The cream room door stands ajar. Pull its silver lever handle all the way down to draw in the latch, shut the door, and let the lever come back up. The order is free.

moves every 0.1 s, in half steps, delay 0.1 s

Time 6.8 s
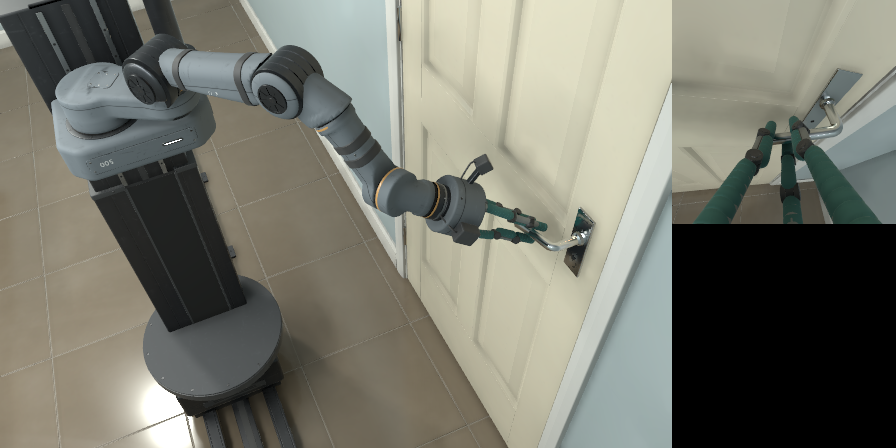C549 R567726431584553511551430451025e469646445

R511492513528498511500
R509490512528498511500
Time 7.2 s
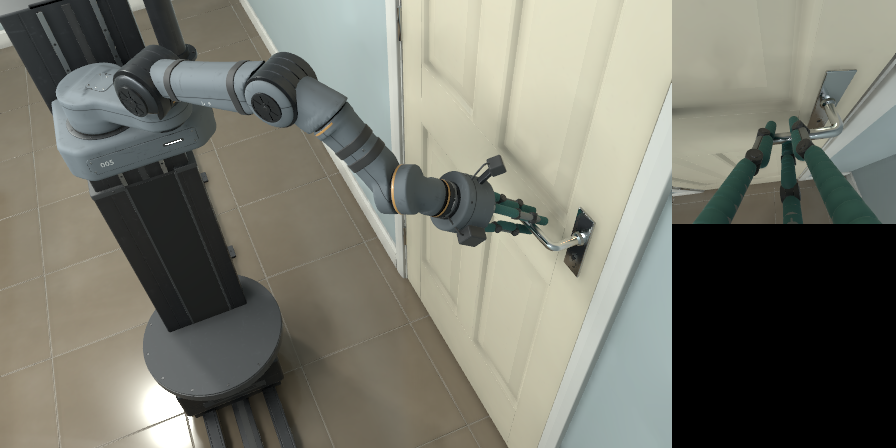C549 R567721432579557524557448437025e467646439

R499492506525502509505
R496498500513502505519
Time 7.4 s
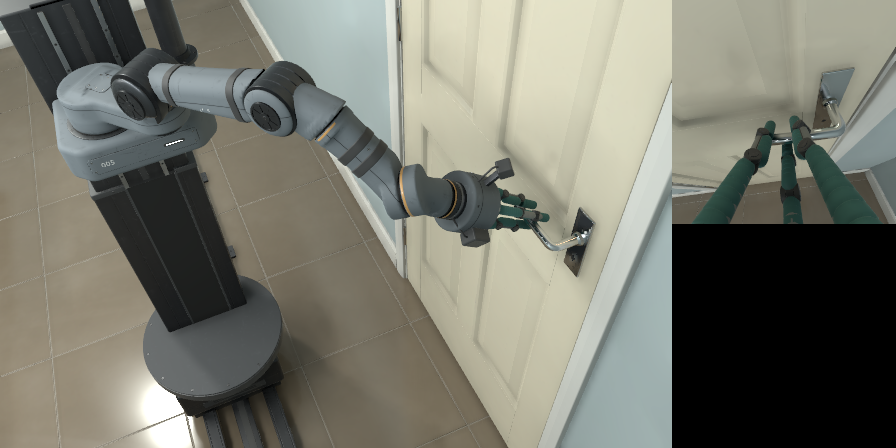C549 R567720433576558529559455433030e466648438

R495496497506502501500
hold
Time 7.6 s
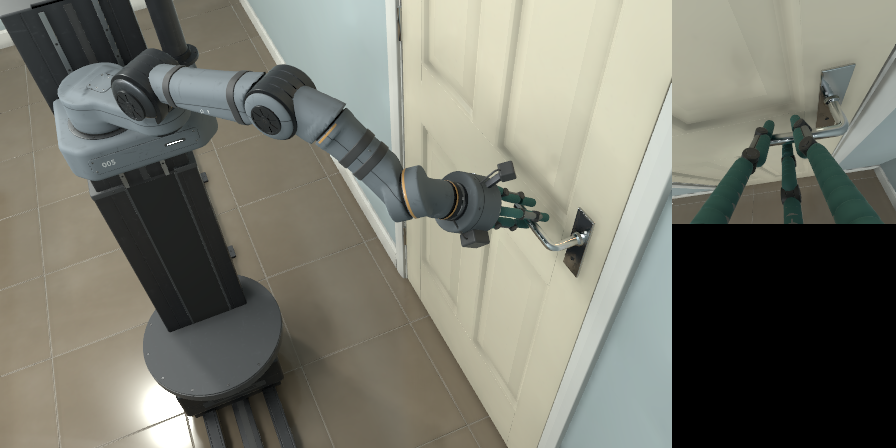C549 R567720433576558530559459431033e466649437

hold
hold
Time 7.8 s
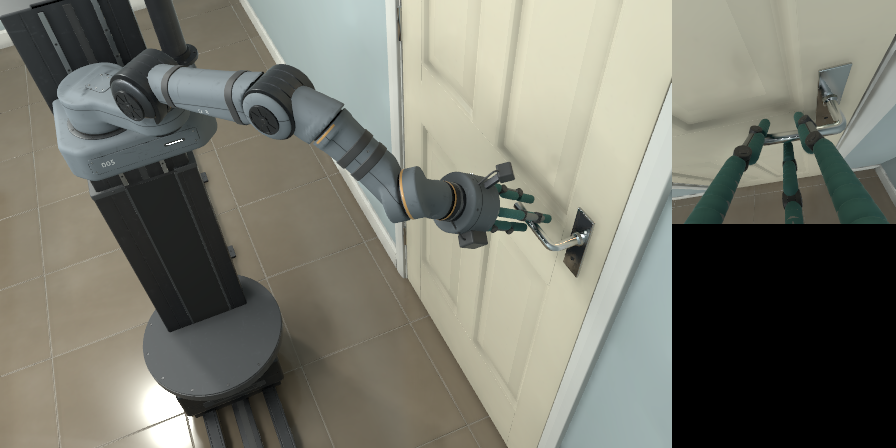C549 R566720432576557530559459430046e466648436

hold
R498498499500500500540
